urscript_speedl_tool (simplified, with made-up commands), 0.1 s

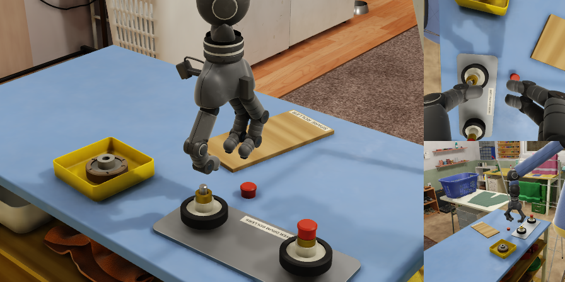R 11 556 986, 0 100 0, 62 0 79, 41, tips 0 -32 158, 15 31 160, -15 31 161. Base. Camera 654, -1 47 88, 100 2 0

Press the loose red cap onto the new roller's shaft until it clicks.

speedl(in_tool([-0.005, 0.198, 0.063, 0.00, 0.00, 0.00]), a=5)
rq_move(186)
set_thumb([0.000, 0.000, 0.000])
set_index([0.000, 0.000, 0.000])
set_middle([0.000, 0.000, 0.000])
set_base([0.000, 0.000, 0.00])
